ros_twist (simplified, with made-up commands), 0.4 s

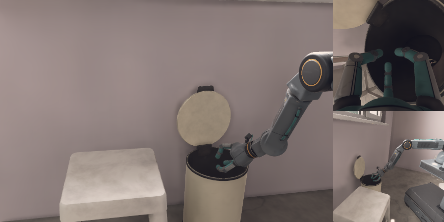R 437 616 354, 14 75 -64, -12 -63 -77, 33, tips 0 -23 145, 23 12 146, -22 12 146. Camera -537 226 959, 77 52 -36, 57 -82 3

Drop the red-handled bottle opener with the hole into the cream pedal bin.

twist: {linear: {x: -0.003, y: -0.015, z: 0.044}, angular: {x: 0.00, y: 0.00, z: 0.00}}
gripper: {position: 0.075}
thumb: {thumb_x: 0.000, thumb_y: -0.058, thumb_z: 0.002}
index: {index_x: 0.040, index_y: 0.022, index_z: 0.000}
middle: {middle_x: -0.040, middle_y: 0.022, middle_z: 0.000}
